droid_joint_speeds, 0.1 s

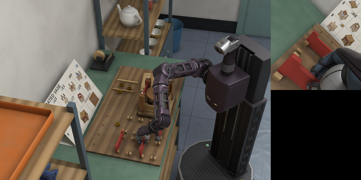R joints 114 -1 -125 76 89 -80 118, 572 12 77, 0 0 -100, 70 -71 0, 4, tips 12 32 104, 20 48 105, 6 48 106, -8 33 49, -18 34 44. Torso joints 546. Base. Camera 1120 1016 1468, -34 -66 -67, -87 49 -4

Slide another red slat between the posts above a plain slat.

[0.58, -0.13, -0.23, -0.18, 0.66, 0.07, -0.41, 1.00, 0.000, 0.000, 0.000, 0.000, 0.000, 0.000, 0.000, 0.000, 0.000, 0.000, 0.000, 0.000, 0.000, 0.000, 0.000, -0.008, 0.000, 0.000, 0.00]
